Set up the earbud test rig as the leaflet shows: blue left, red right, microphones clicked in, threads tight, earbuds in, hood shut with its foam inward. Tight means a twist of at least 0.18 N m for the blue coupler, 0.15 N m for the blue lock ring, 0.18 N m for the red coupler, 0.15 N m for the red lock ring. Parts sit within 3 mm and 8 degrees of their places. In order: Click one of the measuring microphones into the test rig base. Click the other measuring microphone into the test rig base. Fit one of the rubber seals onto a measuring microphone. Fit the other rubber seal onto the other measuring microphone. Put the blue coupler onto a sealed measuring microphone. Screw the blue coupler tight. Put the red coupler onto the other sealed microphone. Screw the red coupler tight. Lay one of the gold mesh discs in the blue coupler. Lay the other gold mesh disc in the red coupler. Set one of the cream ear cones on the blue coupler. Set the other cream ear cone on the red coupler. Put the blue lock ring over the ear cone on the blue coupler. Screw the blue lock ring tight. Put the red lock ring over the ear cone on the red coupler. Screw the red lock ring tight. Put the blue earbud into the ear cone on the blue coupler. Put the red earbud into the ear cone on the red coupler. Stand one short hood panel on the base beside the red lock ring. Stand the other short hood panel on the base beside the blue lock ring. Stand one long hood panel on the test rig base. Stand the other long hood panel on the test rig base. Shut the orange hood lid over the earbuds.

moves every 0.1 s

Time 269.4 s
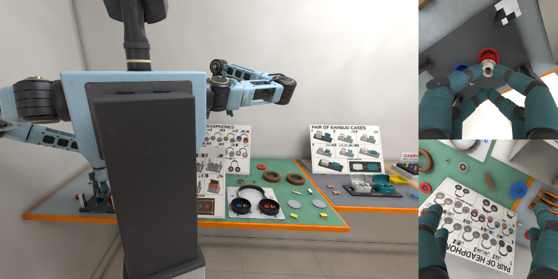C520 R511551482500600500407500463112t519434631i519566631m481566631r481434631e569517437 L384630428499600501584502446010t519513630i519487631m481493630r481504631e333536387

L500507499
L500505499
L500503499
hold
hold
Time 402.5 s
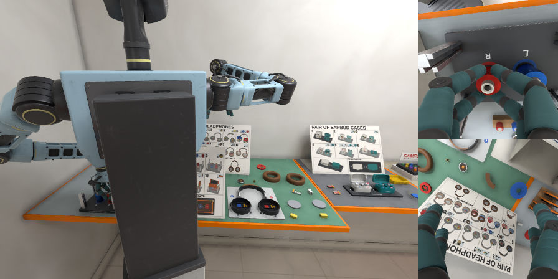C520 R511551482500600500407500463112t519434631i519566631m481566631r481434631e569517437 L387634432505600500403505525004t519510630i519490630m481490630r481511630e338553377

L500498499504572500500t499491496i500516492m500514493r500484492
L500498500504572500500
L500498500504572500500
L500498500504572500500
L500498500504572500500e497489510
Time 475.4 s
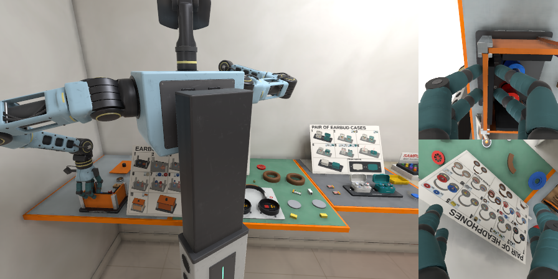C520 R521551511500600500415500447112t519434631i519566631m481566631r481434631e587517478 L372626422502600498504502600015t519516630i519485631m481485631r481516631e365531359

Lt500501500i500497500m500498500r500502500
Lm500497500r500502500
Lt500501500r500502500
Lt500501501
L501494500t500501501i500499500
L501485500
L503480506500508501500t500501500
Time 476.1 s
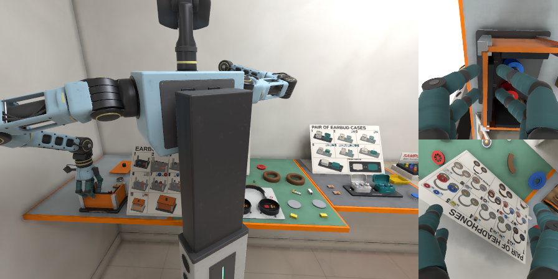C520 R521551511500600500415500447112t519434631i519566631m481566631r481434631e587517478 L373624423502600498504502600019t519518631i519482631m481482631r481518631e365530358

L506482514500523501500
L510488523500538500500
L513493530500549500500
L515496533500554500500
L515496535501557500500
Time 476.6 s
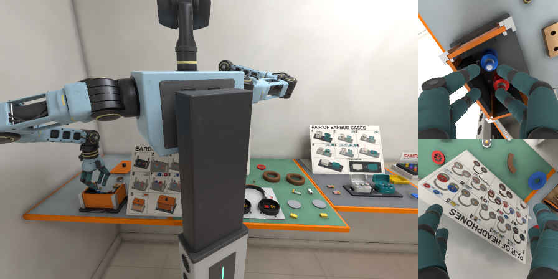C520 R521551511500600500415500447112t519434631i519566631m481566631r481434631e587517478 L375620433500600497556502583020t519519631i519482631m481482631r481518631e363532365

L516496535501557500500
L516496535501557499500
L516496535501557499500e507503536
L515497535501557499500
L515497535501558500500
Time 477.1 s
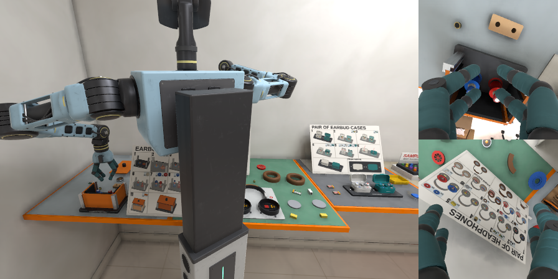C520 R521551511500600500415500447112t519434631i519566631m481566631r481434631e587517478 L378619448500600498598501520020t519519631i519482631m481482631r481518631e363534378

L515497534501558500500
L515496535501558500500
L515496534501557499500
L515496534501557499500
L516496533501557499500
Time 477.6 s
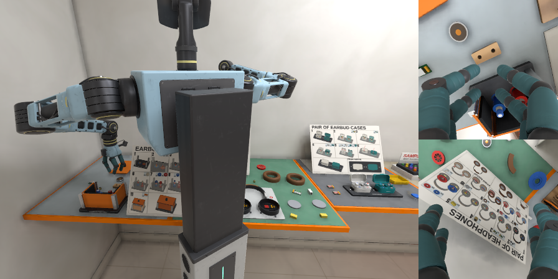C520 R521551511500600500415500447112t519434631i519566631m481566631r481434631e587517478 L381617463500600499583500444020t519519631i519482631m481482631r481518631e365535392

L517497531500557500500
L518497529500557500500
L520497526500557500500
L521497523500558499500
L529497523501551499500
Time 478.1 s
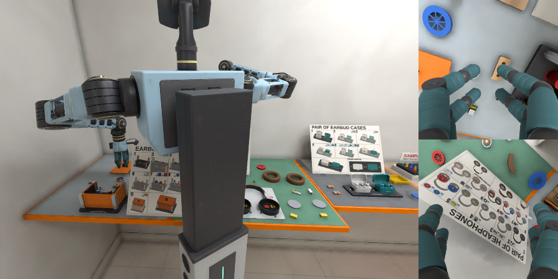C520 R521551511500600500415500447112t519434631i519566631m481566631r481434631e587517478 L386617476500600499520499402020t519519631i519482631m481482631r481518631e370536405

L542497525501536500500
L558498523501520500500
L570498517
L579499510
L582499504
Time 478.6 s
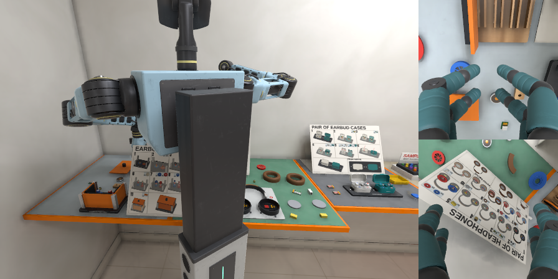C520 R521551511500600500415500447112t519434631i519566631m481566631r481434631e587517478 L409616488500600499496499400020t519519631i519482631m481482631r481518631e380537419

L581499501
L578499500
L565502499
L547508499
L527510498
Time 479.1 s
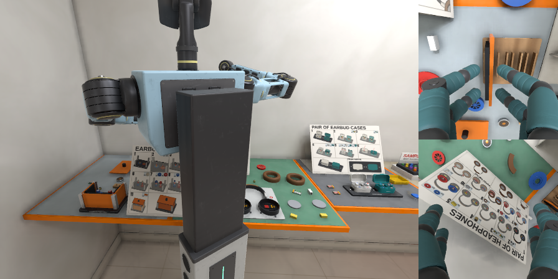C520 R521551511500600500415500447112t519434631i519566631m481566631r481434631e587517478 L435617494500600499496499400020t519519631i519482631m481482631r481518631e394540431

L512508498
hold
L500501499
hold
hold
L499503497500501500500
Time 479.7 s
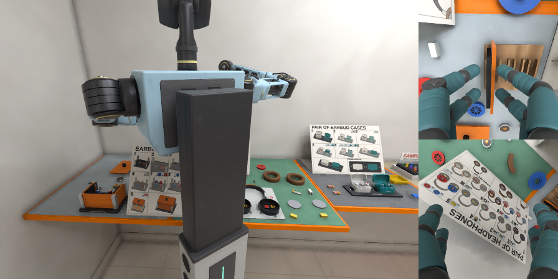C520 R521551511500600500415500447112t519434631i519566631m481566631r481434631e587517478 L437619494500600500496500400020t519519631i519482631m481482631r481518631e397541432

L499506495
L498510495
L499512496
L499513498
L500513499
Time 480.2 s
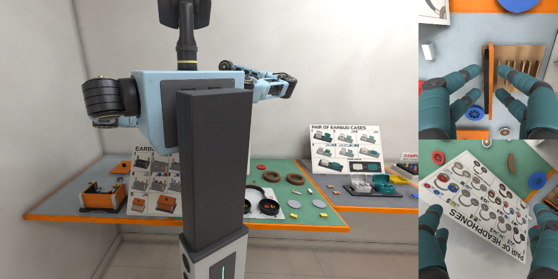C520 R521551511500600500415500447112t519434631i519566631m481566631r481434631e587517478 L437623493500600500495500400020t519519631i519482631m481482631r481518631e398543432

L500513499
L500512498
L499509498
hold
hold
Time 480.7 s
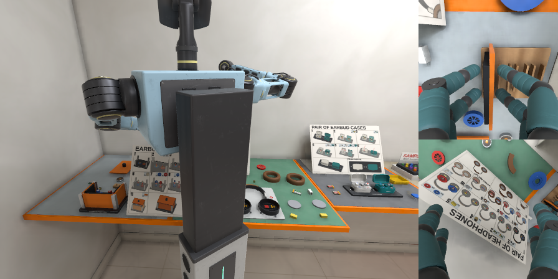C520 R521551511500600500415500447112t519434631i519566631m481566631r481434631e587517478 L437627493500600500495500400020t519519631i519482631m481482631r481518631e399545432

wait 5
L499499498
hold
hold
L499499499
hold
hold
Lt500495500i500505500m500504500r500495500
hold
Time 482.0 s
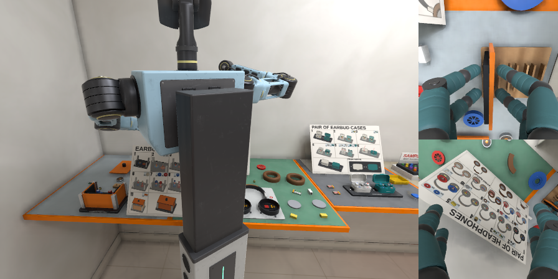C520 R521551511500600500415500447112t519434631i519566631m481566631r481434631e587517478 L436627493500600500495500400016t519516631i519484631m481483631r481516631e399545432

hold
Lt500495500i500505500m500504500r500495500
Lt500499500i500501500m500504500r500500501
Li500502500m500501500r500498500
Lt500492496i500514494m500512495r500487494
Lt500484492i500524487m500523488r500475487
